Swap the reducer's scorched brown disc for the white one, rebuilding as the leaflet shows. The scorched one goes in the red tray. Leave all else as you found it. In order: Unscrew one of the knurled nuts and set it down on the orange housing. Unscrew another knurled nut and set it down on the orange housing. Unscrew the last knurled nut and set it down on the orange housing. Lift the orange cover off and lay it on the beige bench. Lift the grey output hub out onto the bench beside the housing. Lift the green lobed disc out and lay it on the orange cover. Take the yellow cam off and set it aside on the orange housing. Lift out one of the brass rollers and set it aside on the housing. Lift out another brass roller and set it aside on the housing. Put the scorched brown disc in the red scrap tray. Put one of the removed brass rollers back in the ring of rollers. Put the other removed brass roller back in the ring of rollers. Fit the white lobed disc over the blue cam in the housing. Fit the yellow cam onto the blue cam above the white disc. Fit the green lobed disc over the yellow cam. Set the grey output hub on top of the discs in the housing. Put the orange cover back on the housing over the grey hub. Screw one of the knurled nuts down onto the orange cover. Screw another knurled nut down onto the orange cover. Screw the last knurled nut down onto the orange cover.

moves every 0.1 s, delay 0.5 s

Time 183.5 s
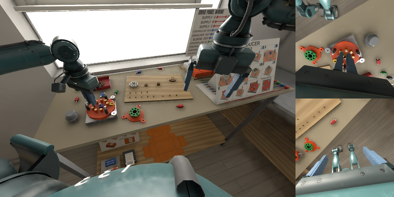C543 R546556314500600499596500473110e607511270 L447582332500600500409500540011e384529292

L500508500
L500503499
hold
L500500500
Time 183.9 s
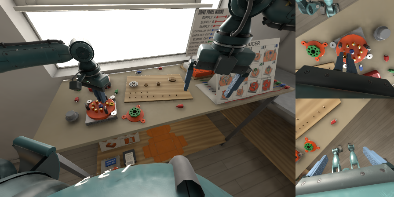C543 R546556314500600499596500473110e607511270 L453586336500600500409500540011e388528297

hold
hold
hold
hold
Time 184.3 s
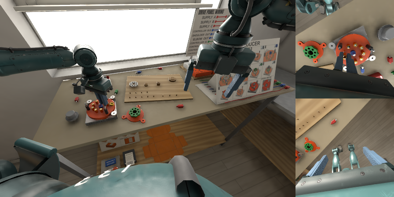C543 R546556314500600499596500473110e607511270 L453589336500600500409500540011e388529297

L501501500
L501503500
L500505500
L500506500
L500505500
L500506500
L500506500
L500506500
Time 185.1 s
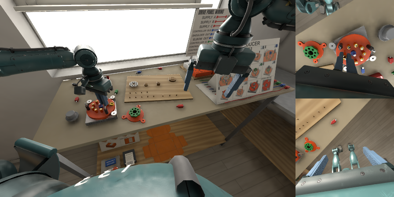C543 R546556314500600499596500473110e607511270 L453590336500600500408500540011e388529298

L500506500500501500500
L500506500
L500507500
L500506500
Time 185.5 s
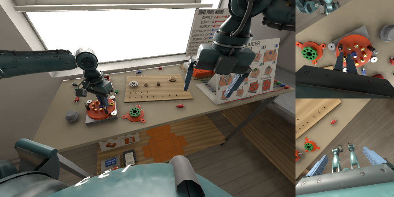C543 R546556314500600499596500473110e607511270 L453592336500600500408500540011e388530298

hold
hold
hold
L500501501500500500509
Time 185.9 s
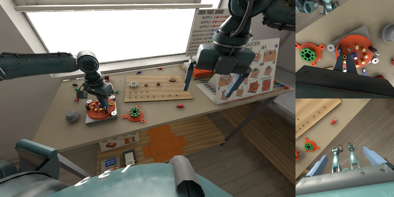C543 R546556314500600499596500473110e607511270 L453594336500600500409500541011e388530298

hold
L500500500
hold
L501495500
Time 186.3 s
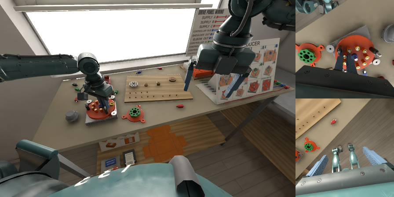C543 R546556314500600499596500473110e607511270 L453595336500600500409500541010e388531298

L500488500
L500479500
L500470500
L502464504499501501540
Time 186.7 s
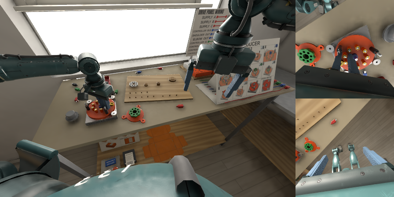C543 R546556314500600499596500473110e607511270 L453596336500600500409500541019e388531298

L505461509498504501540e510483507
L509467516496516503538e518480515
L512479522493533506500e529483525
L515491527491544508500e539487531
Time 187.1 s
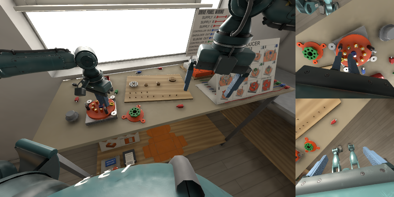C543 R546556314500600499596500473110e607511270 L453587336500600501409500541019e388529297

L517497532491548510500e546489532
L518499536493549512500e549492530
L518499538496548513500e547494524
L518499539499548513500e543495518
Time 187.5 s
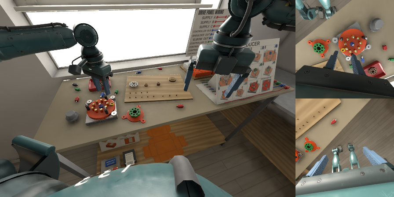C543 R546556314500600499596500473110e607511270 L457573342495600495423499563051e396522304

L518499540501549513500e537497513
L520499542504549513500e530496508
L521500542506549512500e521497505
L520503539508547510500e509499502
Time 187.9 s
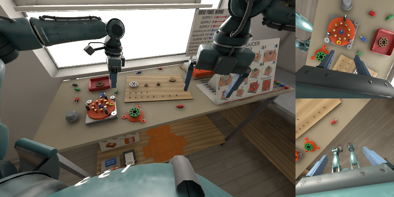C543 R546556314500600499596500473110e607511270 L465572357474596496484500599062e417518317

L519509535509544508500
L515518526508533506500
L509528516504516502500
L504532508502505500500
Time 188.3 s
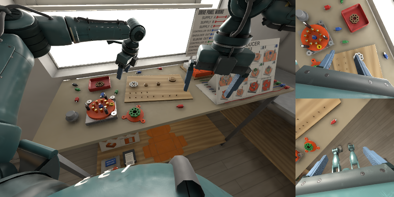C543 R546556314500600499596500473110e607511270 L474572374462589524554500584062e431517321

L502530503
L501525501
L500520500
L500513500
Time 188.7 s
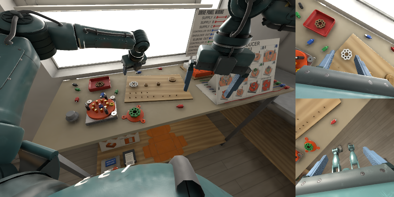C543 R546556314500600499596500473110e607511270 L480579386472583548586500551062e432520322

L500506499
L500501500
hold
hold
